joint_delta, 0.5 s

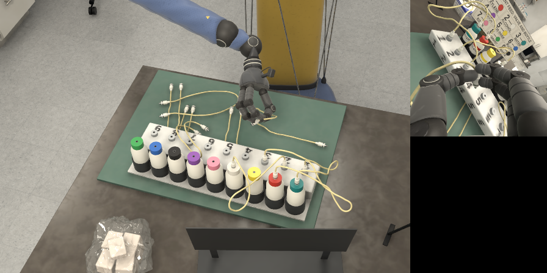R joints 80 44 -102 114 -8 -61 150, 915 -105 169, 91 13 -39, 37 -68 63, 0, tips 0 -13 159, 15 2 160, -15 10 160. Torso joints 786. Base. Camera 2120 -39 1548, -63 -13 -77, -10 99 -8

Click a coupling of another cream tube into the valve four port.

R425517454460911602483500t500514492i500489493m500488493 T499
